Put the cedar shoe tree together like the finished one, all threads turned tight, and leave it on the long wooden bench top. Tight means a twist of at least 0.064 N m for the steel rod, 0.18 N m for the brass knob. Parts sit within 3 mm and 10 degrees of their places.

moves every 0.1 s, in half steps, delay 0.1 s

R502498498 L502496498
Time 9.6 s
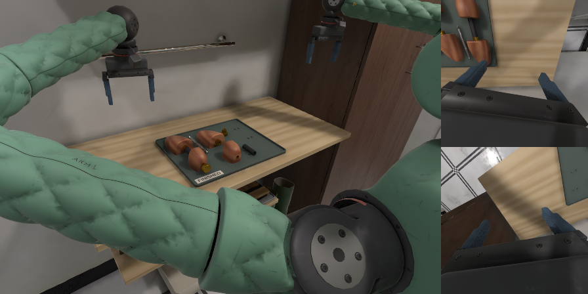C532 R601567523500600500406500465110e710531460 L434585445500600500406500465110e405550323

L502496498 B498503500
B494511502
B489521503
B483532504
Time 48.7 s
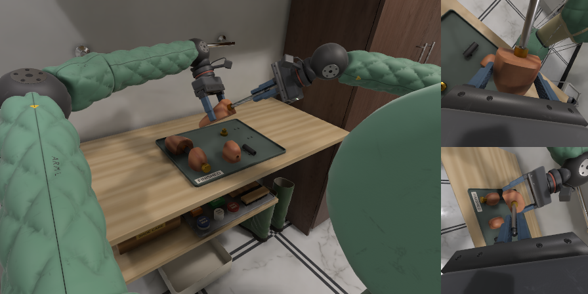C532 R525574438423556531477431569011e689562397 L503596445539580454450477417083e418551360

R498498498413564537500
R498496496411564535500
R498496496413562535500
R498498498413564535500
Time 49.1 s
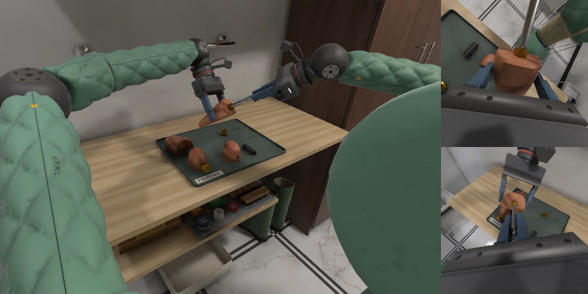C532 R525574438423556531528487595011e689562397 L503596445539580454450477417083e418551360

R498498498413562535500e496500504
R498498498415562535500
R498496496413564535500
R498496496413564535500
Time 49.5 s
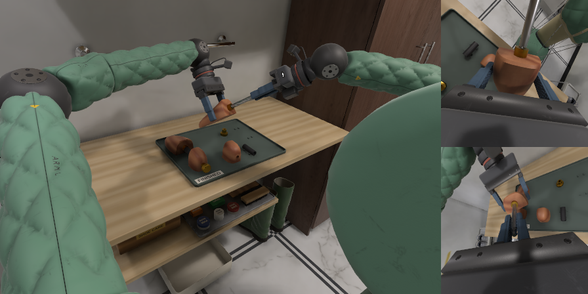C532 R525574438423556530561549562011e689562397 L503596446539580454450477416083e418551360

R498498498413564537500e494504506
R498498498411564537500
R498498498413564535500
R498496496411564535500e494500506
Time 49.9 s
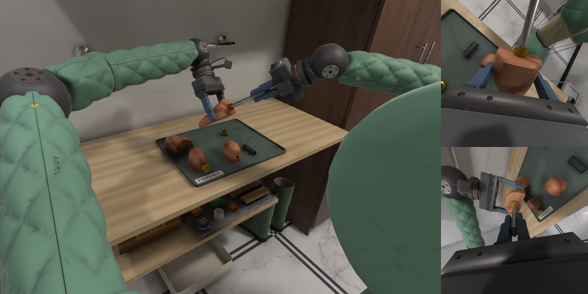C532 R525574438423556531556582492011e689562397 L503596446539580455450477416083e418551360

R498498496413564535500
R498498496418560533500
R498498498448538521500
R498498498478516510500
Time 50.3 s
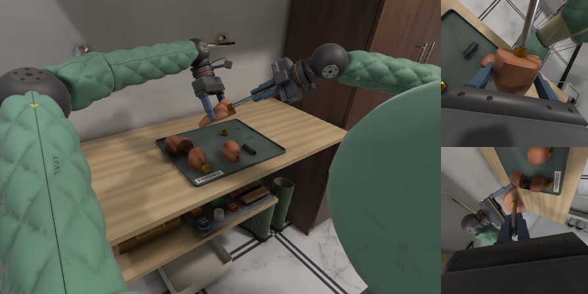C532 R525574438423556531518565427011e689562397 L503596445539580455450477416083e418551360

hold
R498498496500500500500
R498496496500498500511
hold
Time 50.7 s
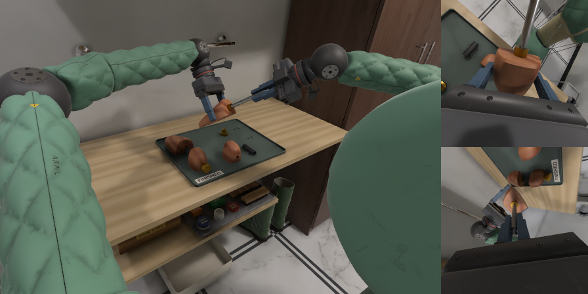C532 R525574438423556531510558419011e689562397 L503596446539580455450477416083e418551360

hold
R498498498
R498498498506496496500
R500496496534476485500e496498504
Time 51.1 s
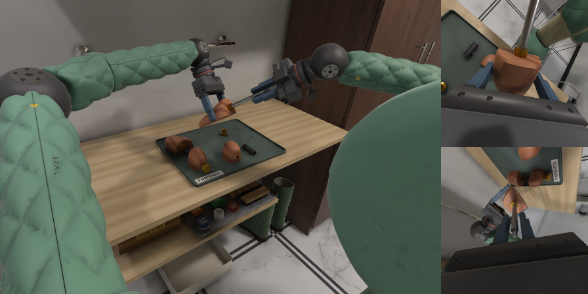C532 R525574438423556530511558419022e689562397 L503596445539580454450477417083e418551360

R500496496566452473500
R498496496582438467500
R498496498587436465500e496500504
R498496498589436465500
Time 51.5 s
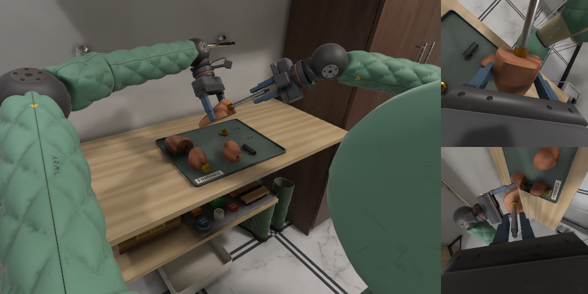C532 R525574438423556530540579453022e689562397 L503596445539580455450477417083e418551360

R500496496589436465500
R500496496587436463500
R498496496589436463500e494500506
R498498496589436465500
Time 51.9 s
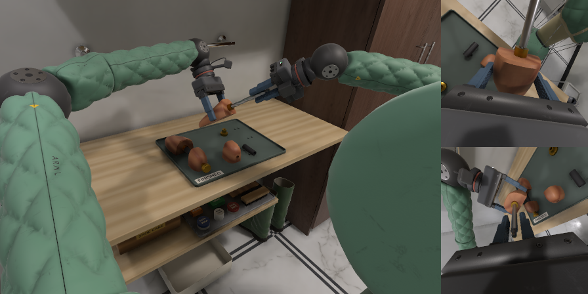C532 R525574438423556530564572528022e689562397 L503596445539580455450477417083e418551360

R498498496587436465500
R500496498587436463500
R498496498587438465500e494498504
R498498498587436465500
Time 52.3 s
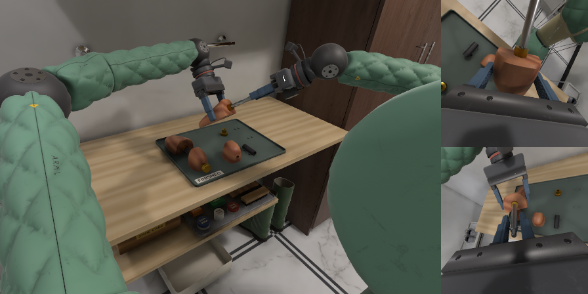C532 R525574438423556530549520585022e689562397 L503596445539580455450477417083e418551360

R498496496589434463500
R500496496589436463500
R500496496587436465500e496502504
R498498496587436465500
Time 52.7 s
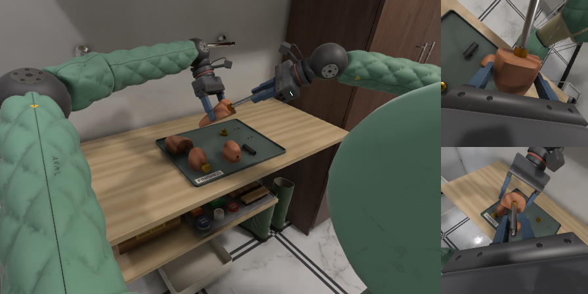C532 R525574438423556531503456590022e689562397 L503596445539580455450477417083e418551360

R498496498587436465500
R498496498585438465500e494502506
R500496498585438465500
R498498496587436465500
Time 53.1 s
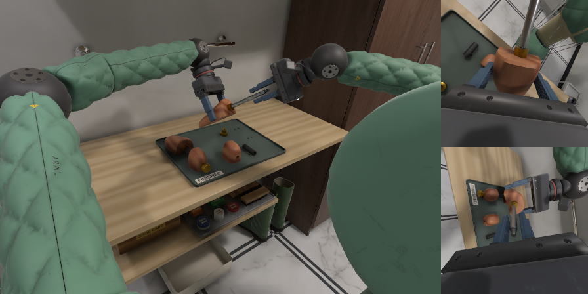C532 R525574438423556530456419539022e689562397 L503596445539580454450477417083e418551360

R498498496589436463500e498500504
R498498496589436463500
R498494496587436465500
R500496496589436463500
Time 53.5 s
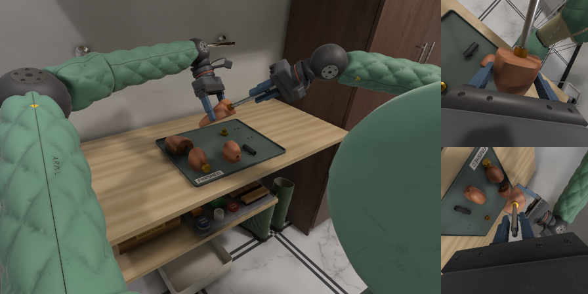C532 R525574438423556531436432465022e689561397 L503596445539580454450477417083e418551360

R500496498589436463500e496500504
R498498496587436465478
R498496496562454475500
hold
